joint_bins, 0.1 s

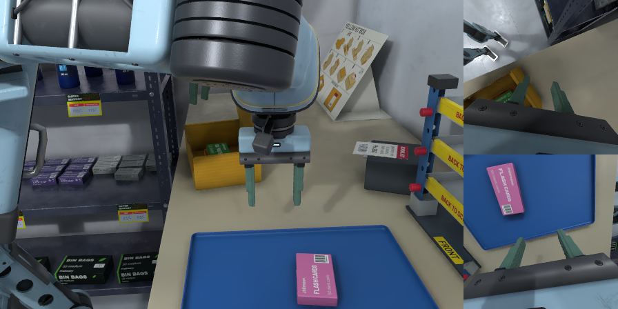R joints 111 56 -112 114 82 -71 -2, 428 -280 103, 0 0 -100, -88 47 0, 65. L joints 77 35 -53 91 61 -114 -15, 509 261 139, -10 13 -99, 85 52 -2, 44. Torso joints 459. Base. Camera 106 -812 454, 39 83 -40, 90 -44 -5

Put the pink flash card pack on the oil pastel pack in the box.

127 137 129 123 129 129 117 150 128 128 128 128 128 128 128 101 128 128 128 128
